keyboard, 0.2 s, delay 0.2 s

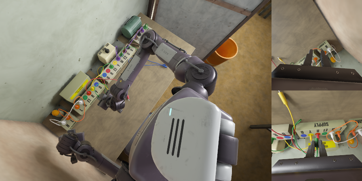R -183 973 207, -59 74 32, -54 -5 -84, 12. L -285 888 -26, -17 98 12, -97 -15 -17, 24. Base. Camera 1939, 4 97 25, 100 -5 0

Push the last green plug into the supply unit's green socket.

R> a40 f15 w10 i5 j4 x12
